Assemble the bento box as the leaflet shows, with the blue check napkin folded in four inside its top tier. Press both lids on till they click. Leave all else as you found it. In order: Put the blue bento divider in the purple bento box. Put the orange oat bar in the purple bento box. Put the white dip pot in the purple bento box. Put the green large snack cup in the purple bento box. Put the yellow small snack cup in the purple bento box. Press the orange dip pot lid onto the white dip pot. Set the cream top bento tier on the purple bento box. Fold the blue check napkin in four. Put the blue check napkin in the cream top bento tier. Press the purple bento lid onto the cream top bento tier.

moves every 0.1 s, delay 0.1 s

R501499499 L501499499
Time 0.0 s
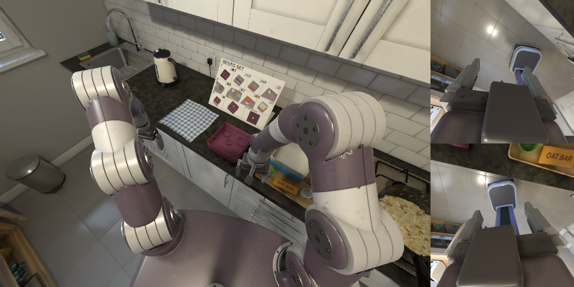C554 R542664326500600499597500475094e549546292 L431665367500600500597500476094e447556325

B503503497
B509509489
R500500500 B518518478
B527528467
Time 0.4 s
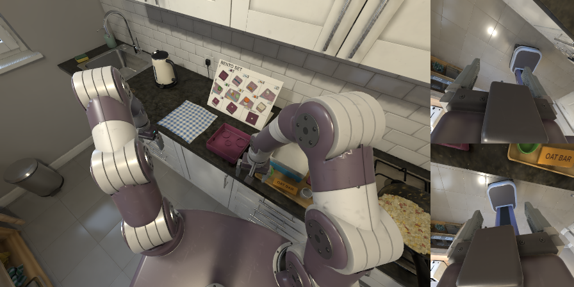C554 R541664327500600499597500475094e549546293 L431665368500600500597500476094e446556325

B535535459
B541540452
L499501502 B545543448
B546545446
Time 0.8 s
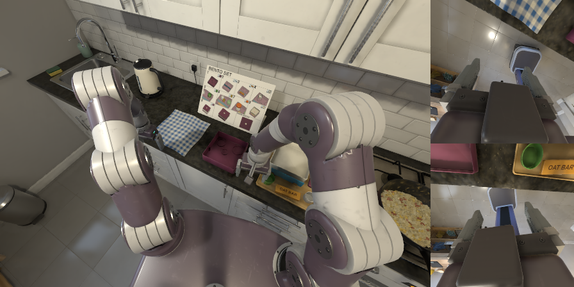C554 R542664327500600499597499475094e551546291 L431665367500600500597500476094e448556321

B545543447
B542540450
B538537455
B531531463
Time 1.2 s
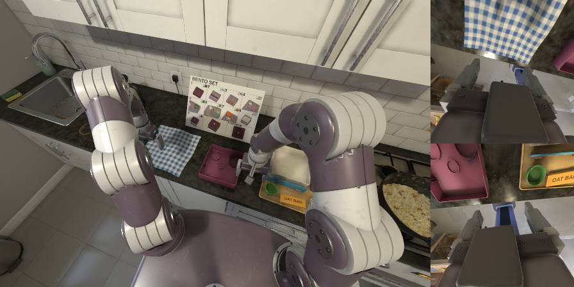C554 R542664326500600499597499475094e551546290 L432666367500600500597500476094e448556321

B523523472
B513513484
hold
hold
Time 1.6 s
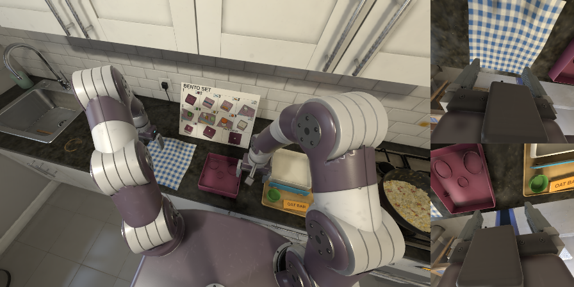C554 R542664325500600499597499475094e551546289 L432666365500600499597500476094e449555322

hold
hold
hold
hold
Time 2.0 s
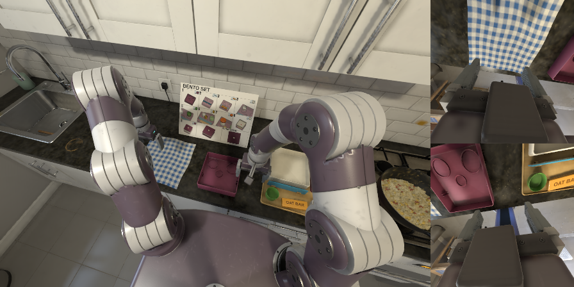C554 R541664327500600499597500475094e549546293 L431665367500600500597500476094e447556326

hold
hold
hold
hold
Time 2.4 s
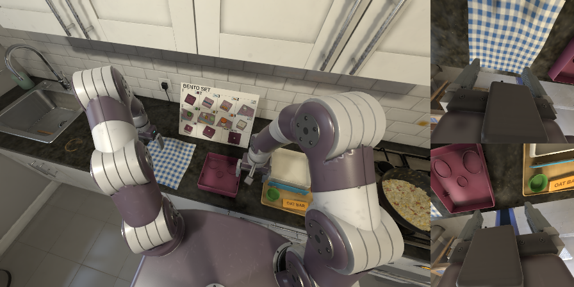C554 R542664326500600499597500475094e549546292 L431665367500600500597500476094e447556325

R506499499500495500500
R513500500500490500500
R519500499500486500500
R523499498500483500460
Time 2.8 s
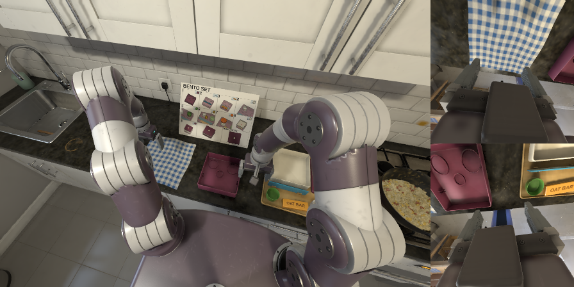C554 R545664326500600499599500484094e551546292 L431665367500600500597500476094e447556325

R525499498500482500460
R525499499501482499460
R524500499501482499476
R524500499500481499500
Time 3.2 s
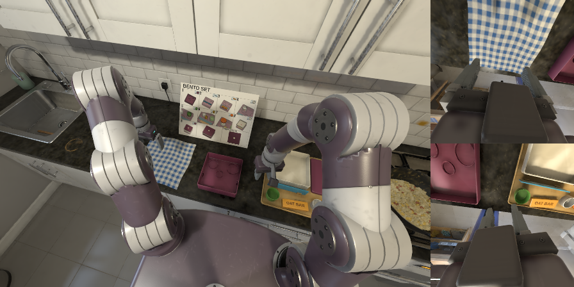C554 R555664326500600500599500511030e556546292 L431665367500600500597500476094e447556325

R524501499500481499500
R523501499500482500500
R522502499500482500500
R521503499500481499500
